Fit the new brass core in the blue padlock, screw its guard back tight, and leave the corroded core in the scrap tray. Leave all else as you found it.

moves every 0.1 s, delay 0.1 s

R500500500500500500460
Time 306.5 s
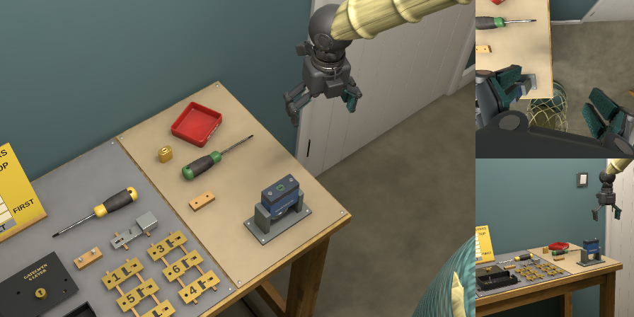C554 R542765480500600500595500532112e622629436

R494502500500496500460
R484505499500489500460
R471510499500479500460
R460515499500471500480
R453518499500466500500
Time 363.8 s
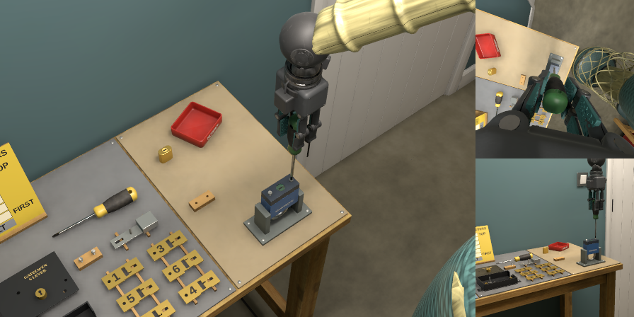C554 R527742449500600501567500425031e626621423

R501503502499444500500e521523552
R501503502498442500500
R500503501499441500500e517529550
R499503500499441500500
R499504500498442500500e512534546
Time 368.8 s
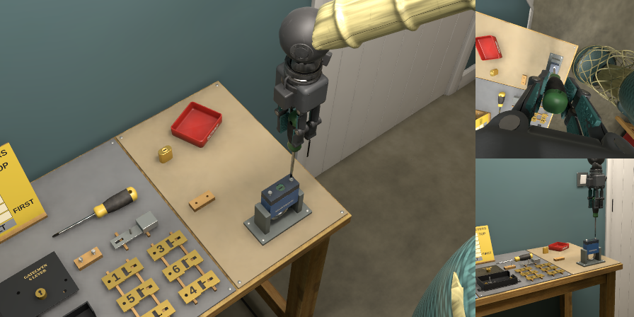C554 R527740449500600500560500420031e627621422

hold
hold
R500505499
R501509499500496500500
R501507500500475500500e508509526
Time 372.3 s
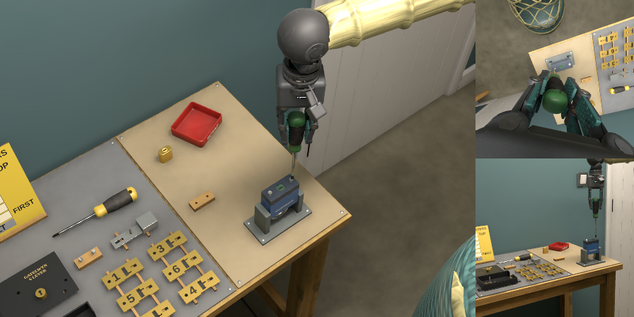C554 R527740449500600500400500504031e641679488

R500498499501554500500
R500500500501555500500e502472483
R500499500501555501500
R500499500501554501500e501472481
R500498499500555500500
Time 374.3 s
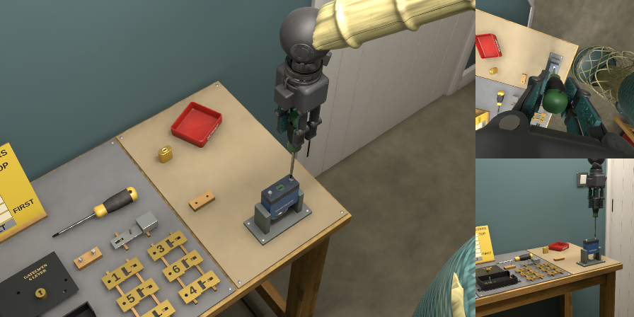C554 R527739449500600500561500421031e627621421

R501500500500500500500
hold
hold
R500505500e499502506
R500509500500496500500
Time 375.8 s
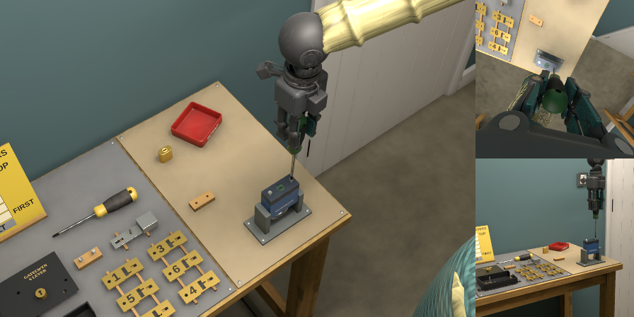C554 R527741449500600502564499577031e639642459

R499504499498442499500e504536534
R500505499498444499500e503536531
R500505499498444499500e502535529
R500505500497444499500e502535527
R500505500497444499500e500535524
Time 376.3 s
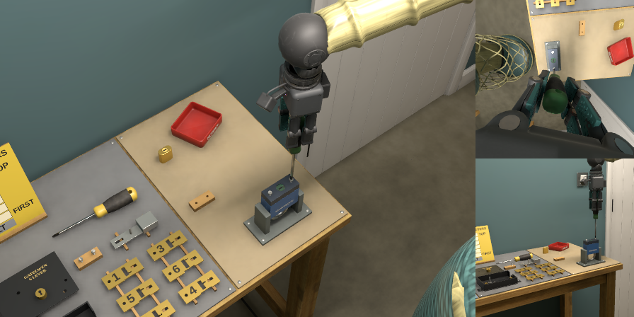C554 R527741449500600502463498593031e641659475

R500505499498444499500e499534522
R501505499498445499500e498533520
R501505499498446499500e498532518
R501505499498447499500e497531516
R500505500498447499500e496531515
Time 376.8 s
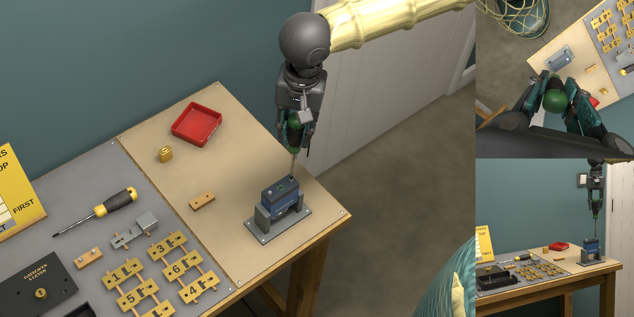C554 R527741449499600501401499515031e641674486

R500505500499447499500e495529513
R500505499499447499500e495528512
R500504500499452499500e496524510
R500499500499471499500e498513505
R500495500499495499500
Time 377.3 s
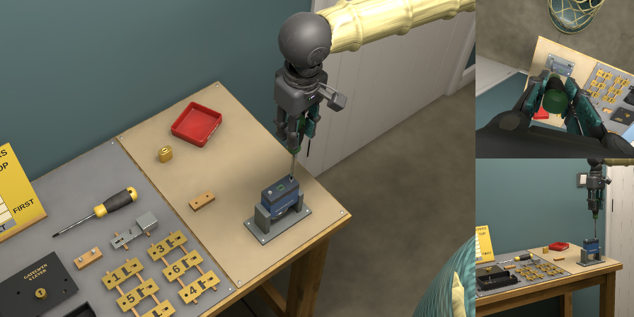C554 R527741449500600501428500430031e639688492

R501495499500522500500
R501497499500543500500e504479492
R500498499500551500500e504479491
R500499501500552500500
R500499500501553500500e504474487
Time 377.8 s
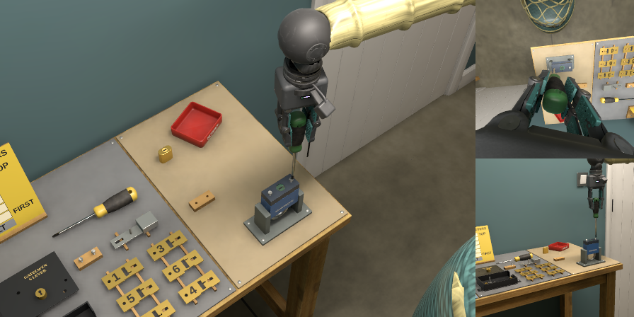C554 R527740449500600499401500484031e640681489

R500498499501554500500
R500499499501554500500e502473485
R500499500501554501500
R500500500500554501500e502473482
R500499499500555500500e500473481
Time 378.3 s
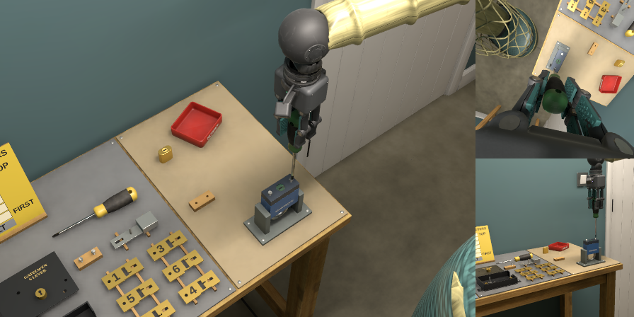C554 R527740449500600500436500577031e642666480

R500499500500556500500e499471478
R500499500501556500500e498469475
R500499499501557500500
R500498499500557500500e496468470
R500498499500557500500e495471469
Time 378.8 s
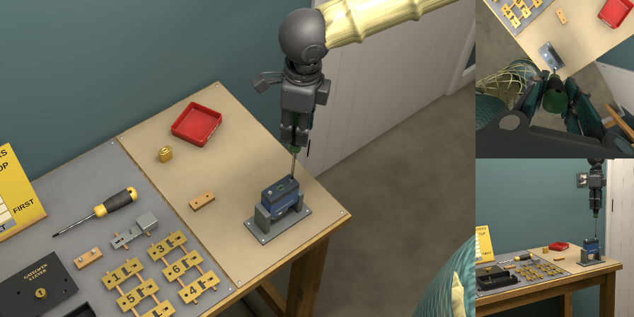C554 R527739449500600500547500588031e641646464

R500499501501557500500e493470466
R500499500501557500500
R500499499501557501500e490470459
R500499499501557501500
R501499500500557500500e486475455
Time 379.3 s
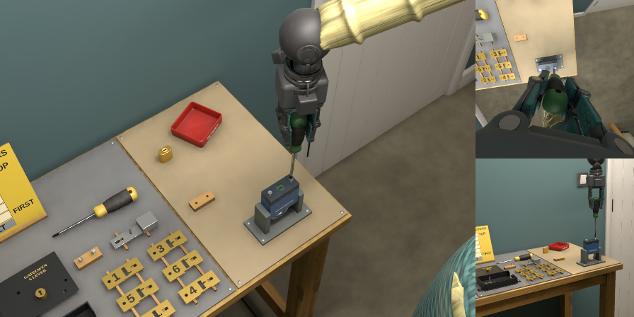C554 R527740449500600500600500499031e635630442

R500498500500558500500e483478455
R500499500500557500500
R500499500501547500500e483484459
R500499499501526500500
R500499500500509500500
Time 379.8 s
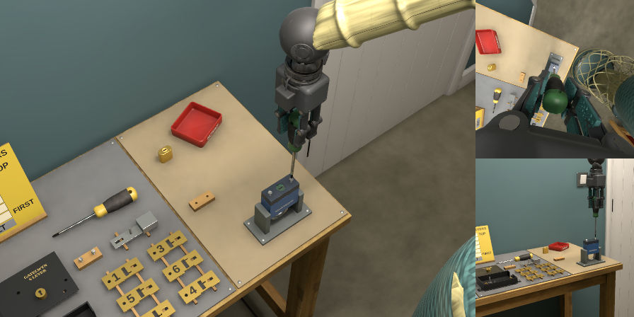C554 R527739449500600500564500423031e628621423

hold
hold
R500500499500500500500
hold
R500502500
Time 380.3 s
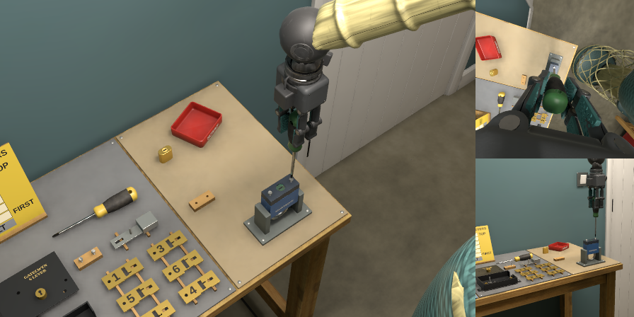C554 R527739449500600500561500420031e627621421

R500507500
R500509500500489500500
R500505501500466500500e512511530
R501503501499449500500e520518547
R501503502499444500500e521523552
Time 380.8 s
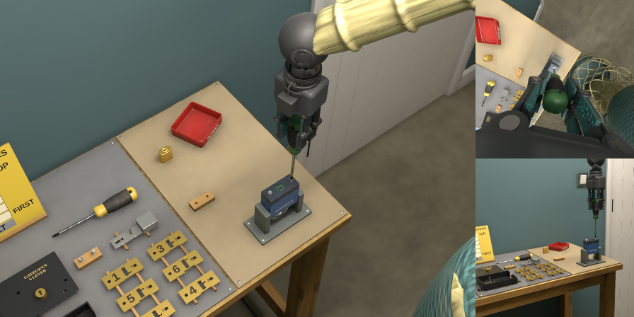C554 R527741449500600501589500454031e630625432

R500503501499442500500
R499503500499442500500e516529549
R499504500499442500500
R499504501498442500500e512534547
R500504500498442500500e511537546
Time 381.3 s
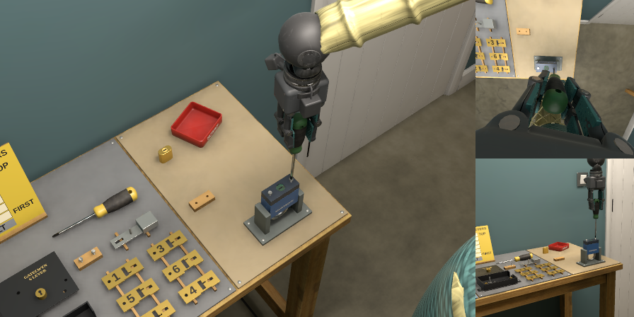C554 R527741449500600502588499548031e637635451

R500504500498443500500e509537541
R500504500498443499500e507537537
R499504499498442499500e504536533
R499505499498442499500e502535530
R500505499498444499500e501535528
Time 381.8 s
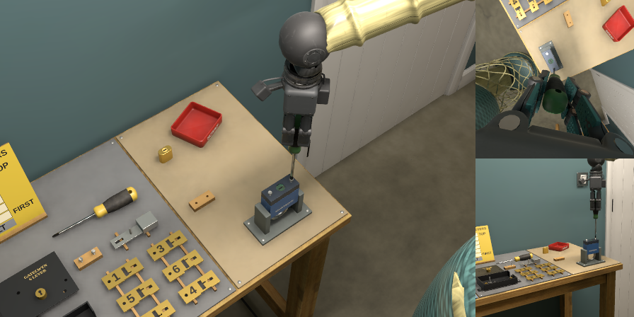C554 R527741449500600501498499600031e641653471

R500505500498445499500e501535526
R500505500498445499500e500534523
R500505500498445499500e498533521
R500505499499445499500e497532519
R500505499499445499500e497531517
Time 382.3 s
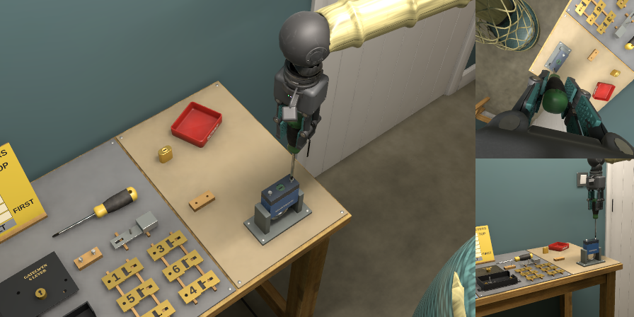C554 R527741449499600501412499548031e642669483

R500505500499445499500e496530515
R500505500499445499500e496530514
R500505500499446499500e496529513
R500505500499448499500e496526511
R500500500499465499500e497516507
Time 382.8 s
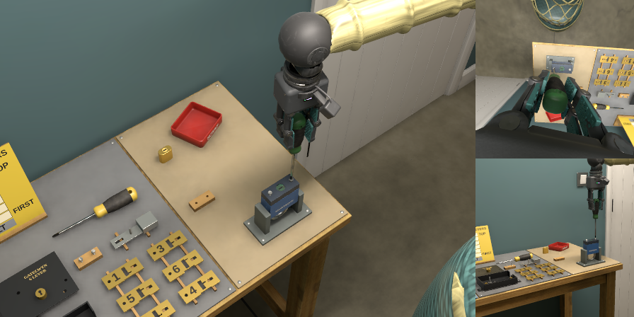C554 R527741449499600501413500450031e640684490

R500495500499486499500
R500494500
hold
R500498500
hold
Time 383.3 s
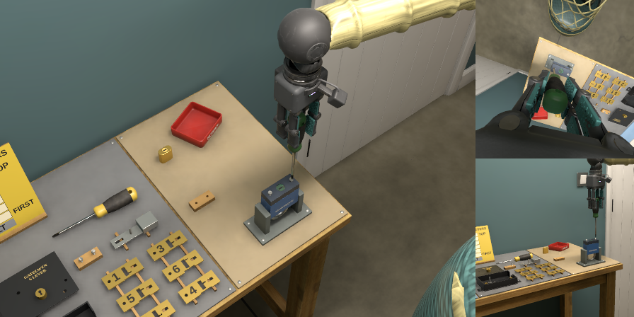C554 R527739449500600500426500433031e639687491

hold
R501494499501503501500
R501487500502507502500
R499487506504514503500e505487495
R496494514506520503500e504488495
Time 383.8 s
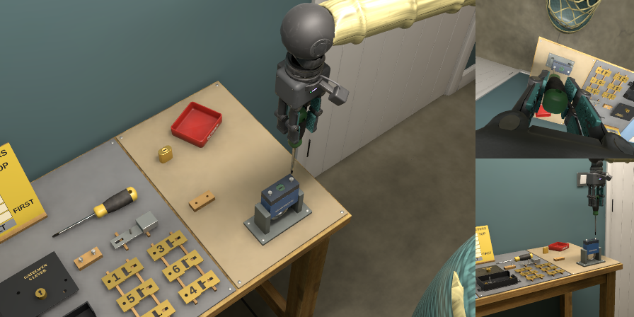C554 R527736450498600502421500439031e640684491

R489504523508528504500e498484492
R483512529511536504500e489480488
R478522530514540503500e475482486
R473529529514540502500e462487484
R470532529514538500500e451492482
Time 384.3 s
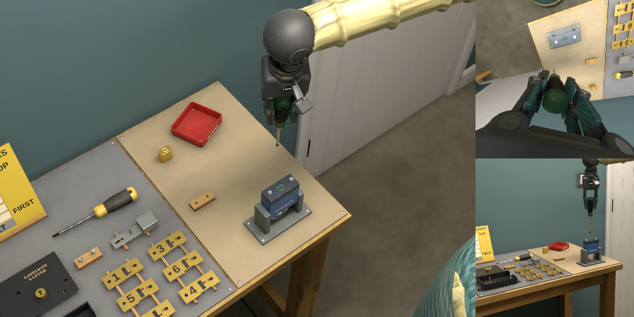C554 R519742464500598522400501497031e636676486

R468531529513536498500e444499481
R467530529511533497500e441507481
R466529530510531496500e441514481
R467528532509528495500e442521482
R469528532508526495500e444527482
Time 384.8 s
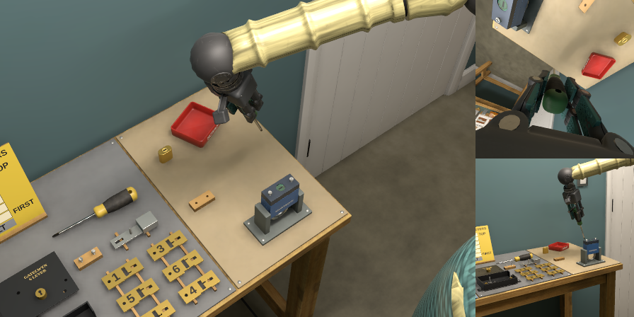C554 R499760482528590533422501562031e600681474

R476529526506520496500e456529486
R484530518505513497500e469529492
R493528509503506499500
R497525502501502500500
R497519496499500502500
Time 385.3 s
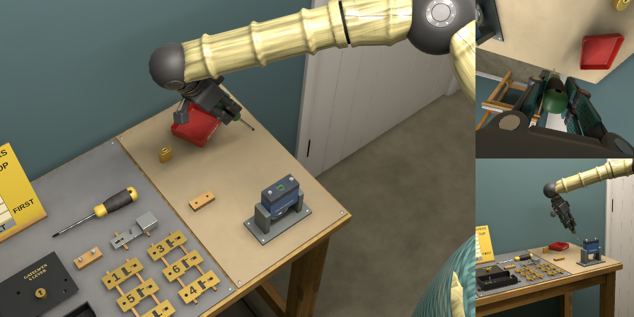C554 R492775491539587531438500578031e586692470

R493513491497500504500
R489512489495500506500
R486515487493500508500
R486519488492500509500e506517511
R487521489492500510500e507520513
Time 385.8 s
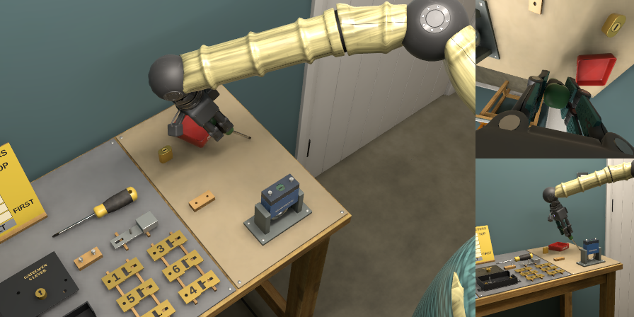C554 R485783485529593523438500579031e585699472

R487525490492500510500e508522513
R488526491492500511500
R490527492492500511500
R493527493492499510500
R494527494492499509500e513524514
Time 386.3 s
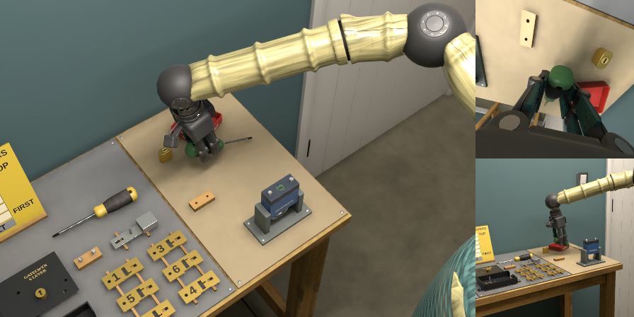C554 R480796480514598511438500579031e588708477

R496526496492500509500e514526515
R498522498494501508500e514521513
R499516499495500506520
R500510499497500504500
hold
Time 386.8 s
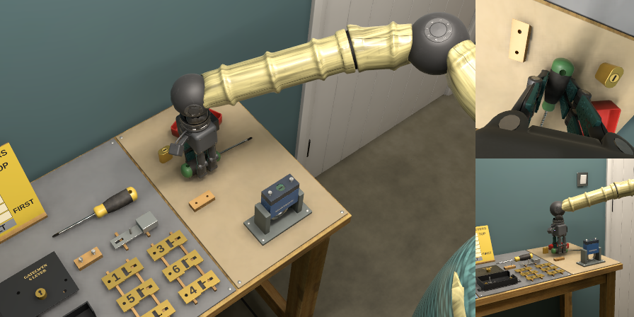C554 R478807479501600501438500578049e594719483

R500500500499500501500
hold
hold
R500488500
R501475499
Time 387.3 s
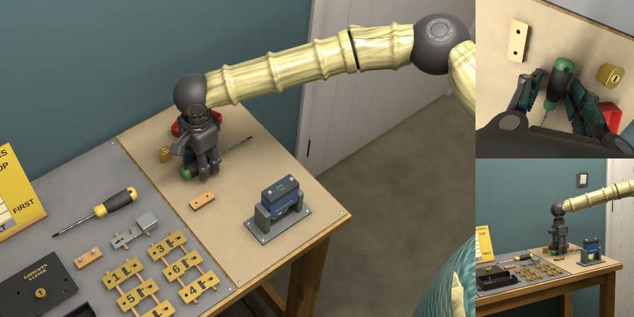C554 R478807479500600500438500578051e594719484

R507468495e510482502
R514469489500501500500e516481505
R524471482e524476507
R533473474e529473508
R538475470e532474508
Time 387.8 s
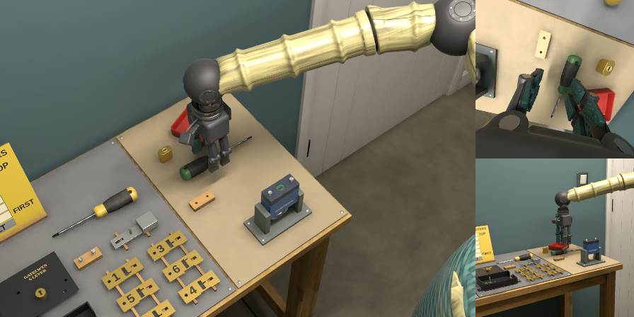C554 R486791473500600501439499579051e601708486

R539476470e532476507
R538477470499501499500e531477505
R538476470e530477503
R538476470499501499500e529478502
R537478470e528479501
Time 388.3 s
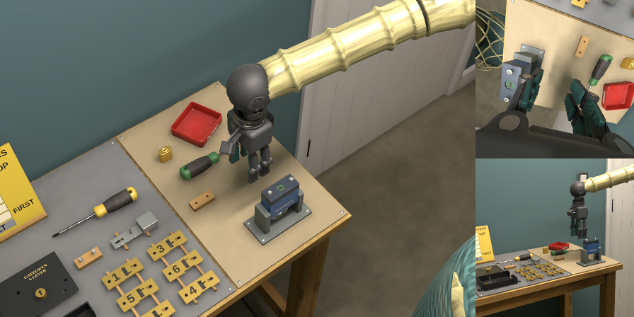C554 R507777456499600501439499579051e619694489

R532486475e523485501
R525496481e516492501
R515505488e508499502
R507510494499501499500
R502509498
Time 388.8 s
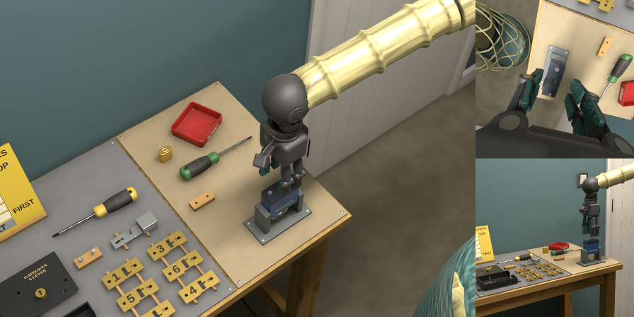C554 R521774446500600500440500580051e630687489

R500504499500500500500
hold
hold
hold
R500507500500499500500
